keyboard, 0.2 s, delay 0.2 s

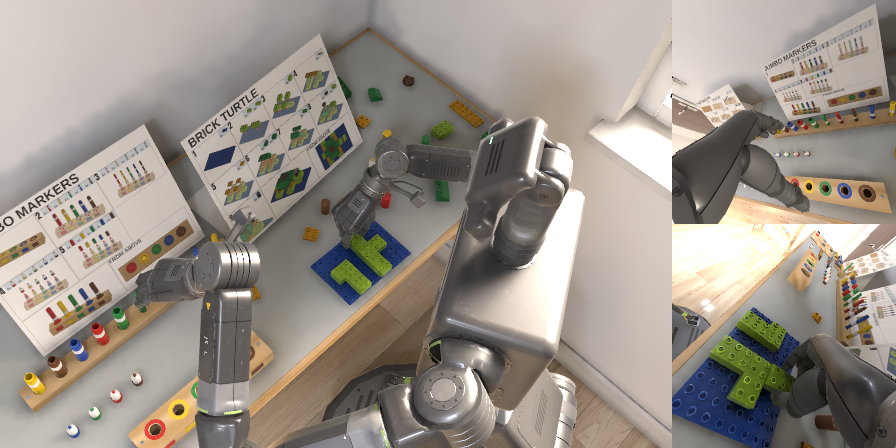R 94 1426 858, 0 100 1, -73 1 -68, 14, tips 14 27 124, 15 67 125, 7 45 63, -10 43 56, -22 42 51. L -211 1119 555, 0 100 0, 95 0 -32, 96, tips 15 12 123, 21 -106 124, 4 -106 125, -13 -107 122, -28 -104 102. Base. Camera 1455, 3 85 53, 100 -4 0

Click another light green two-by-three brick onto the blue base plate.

R> f9 x14 L> s1
